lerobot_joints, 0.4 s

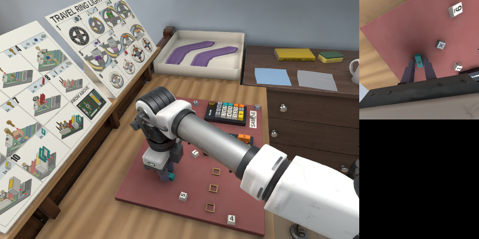R joints -66 101 89 92 79 91 -19, 754 176 910, 0 1 -100, -13 -99 -1, 24. Torso joints 569. Camera 606 467 1387, 25 -70 -67, -96 -29 -6
{"j1.pos": -65.5, "j2.pos": 101.3, "j3.pos": 88.6, "j4.pos": 92.2, "j5.pos": 78.9, "j6.pos": 91.2, "j7.pos": -19.4, "grip.pos": 22, "t1.pos": 568.9}

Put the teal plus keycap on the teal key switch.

{"j1.pos": -65.5, "j2.pos": 101.0, "j3.pos": 89.0, "j4.pos": 92.3, "j5.pos": 79.2, "j6.pos": 90.9, "j7.pos": -20.0, "grip.pos": 0, "t1.pos": 568.9}
